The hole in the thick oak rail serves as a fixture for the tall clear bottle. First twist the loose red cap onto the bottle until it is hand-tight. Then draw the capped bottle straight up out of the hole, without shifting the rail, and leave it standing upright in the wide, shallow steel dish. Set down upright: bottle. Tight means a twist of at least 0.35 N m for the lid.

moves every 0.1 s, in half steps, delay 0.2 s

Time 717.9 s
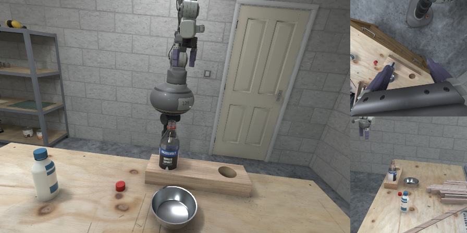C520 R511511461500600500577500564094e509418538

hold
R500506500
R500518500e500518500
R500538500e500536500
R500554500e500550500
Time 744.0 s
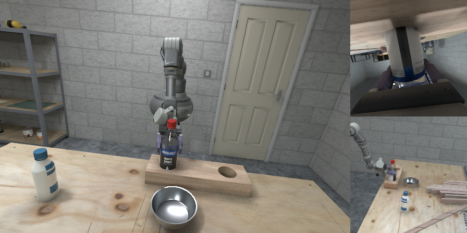C520 R501585391503527404600500503073e496491480

R499476502497500500500
hold
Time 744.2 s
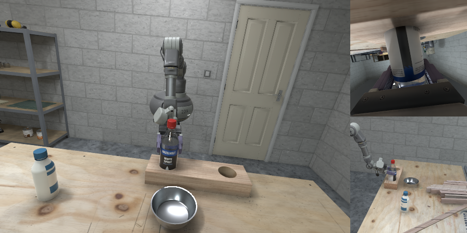C520 R501585391503528404600500503072e496490480

R500488503
hold
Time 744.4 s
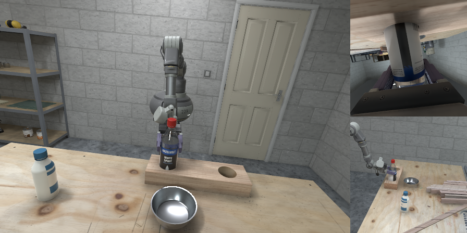C520 R501583391503527404600500503072e496489481

hold
hold
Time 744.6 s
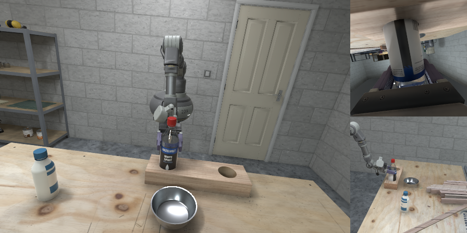C520 R501582391503527404600500503072e496489481

R500480503
R500462503
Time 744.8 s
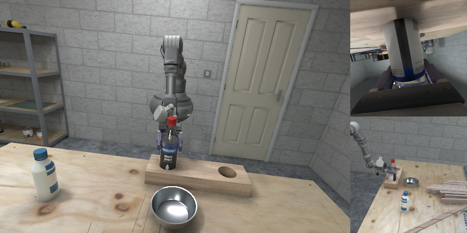C520 R501582391503526404600500503072e496489481

R500446503
R499440502
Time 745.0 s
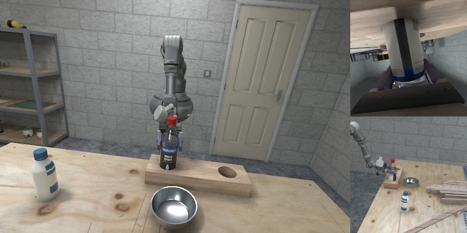C520 R501582391503527404600500503072e496488481

R499442502
R499442502
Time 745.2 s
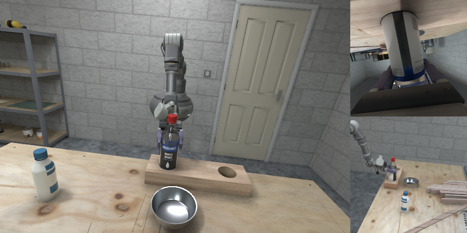C520 R502578391503527404600500503072e496485482

R500442497
R502444491
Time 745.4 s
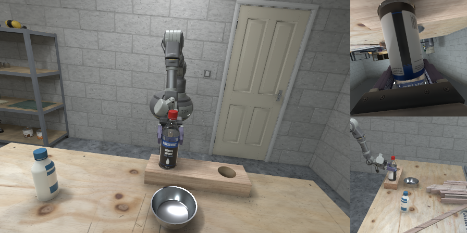C520 R501574391503527404600500503072e496482484

R506454467
R510462439500500500490
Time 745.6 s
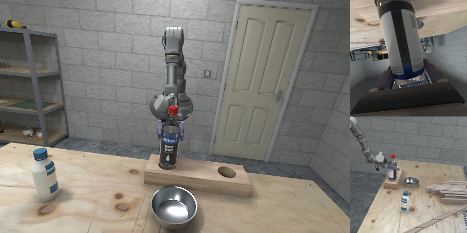C520 R501570390503527404600500503072e496478486

R512476413500502500500
R513488399
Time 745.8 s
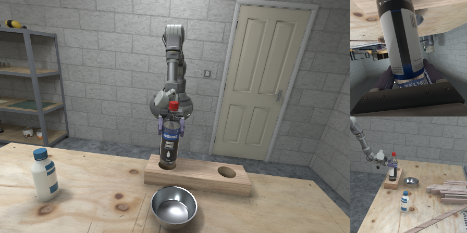C520 R502565388503527404600500503070e497476487

R515494393
R515496390498504499500
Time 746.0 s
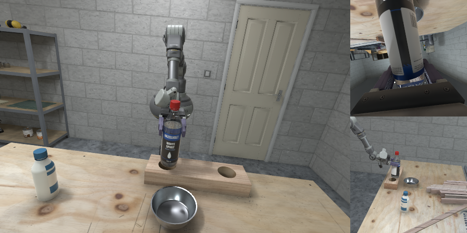C520 R502562381503527404600500503070e498477486

R514500391
R516506395
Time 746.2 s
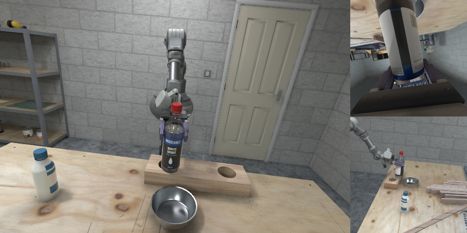C520 R504562371502527404600500502070e500482483

R513520409499502502500
R511530427
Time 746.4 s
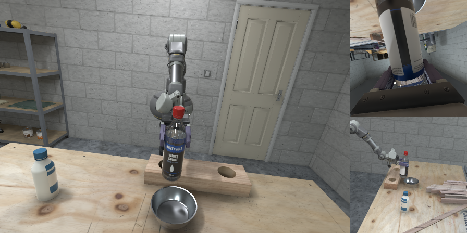C520 R505562364501527404600500501070e502489480

R509536453
R504534475
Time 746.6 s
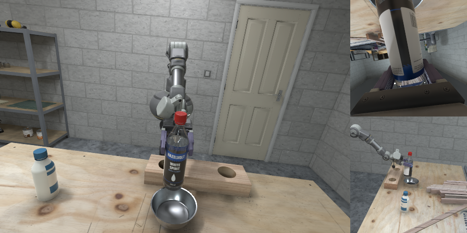C520 R506564353501527404600500501070e503498478

R502522491
hold
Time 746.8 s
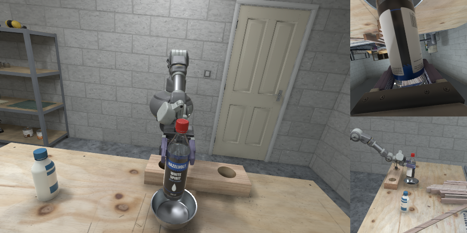C520 R507567347500527404600500500070e505506476

hold
hold
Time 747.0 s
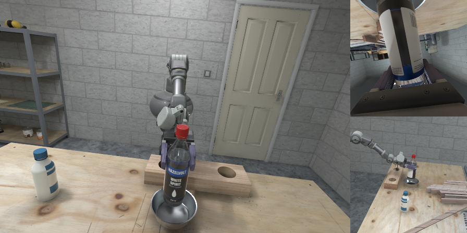C520 R507570346500527404600500500070e505510475

hold
hold
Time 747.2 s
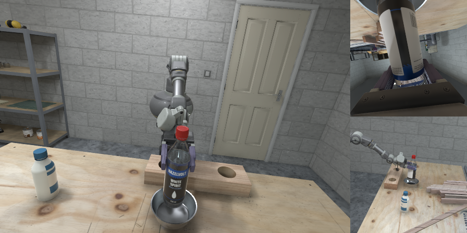C520 R507570346500527404600500500070e505511475

R499496504
hold
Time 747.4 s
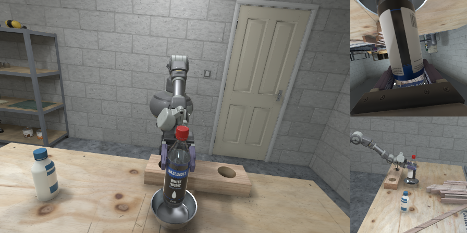C520 R507571346500527404600500500070e505511475

hold
hold
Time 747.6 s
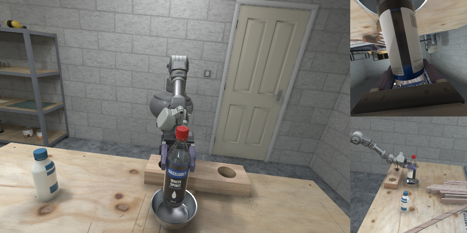C520 R507571346500527404600500500070e505511475

R501510498
R502524497
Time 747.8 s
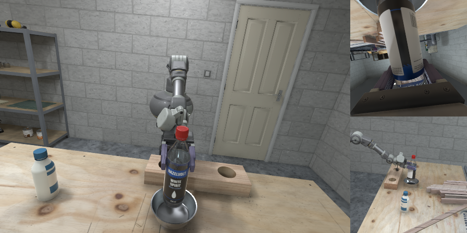C520 R507571346500527404600500500070e505511475

R504538495
R504544495
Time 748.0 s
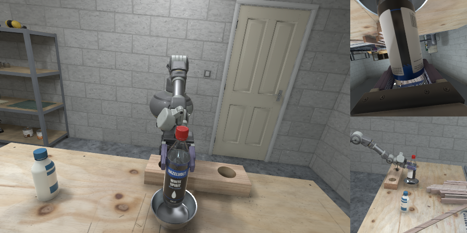C520 R507571346500527404600500500070e505511475

R501542498
R500538500
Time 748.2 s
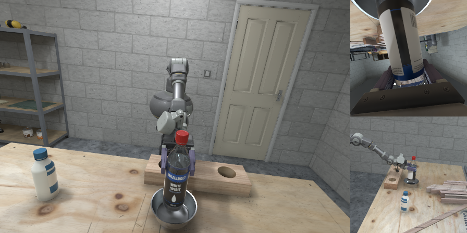C520 R507574345500526404600500500070e505515475

R500528503
R500520503
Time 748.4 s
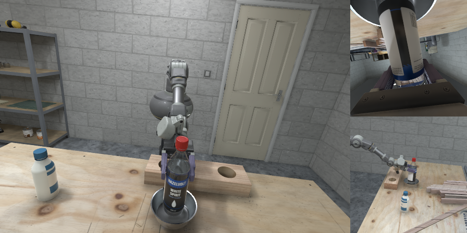C520 R508579345500527404600500500070e506520475

R500512503
R499506502
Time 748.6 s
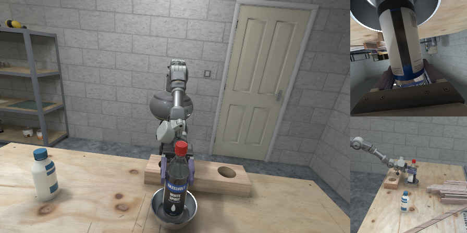C520 R508581345500527404600500500070e506524475

hold
hold
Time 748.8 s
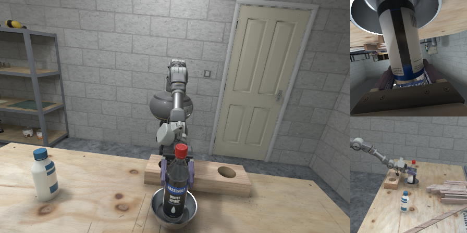C520 R508584345500526404600500500070e506525475

hold
R499504502503500500524
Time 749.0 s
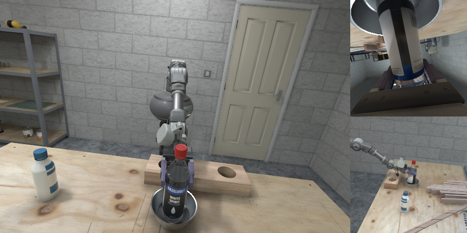C520 R508584345500526403600500500070e506526475

hold
hold
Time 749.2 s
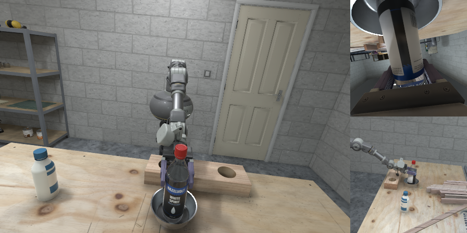C520 R508584345500526403600500500070e506526475

R500502500500500500500
hold
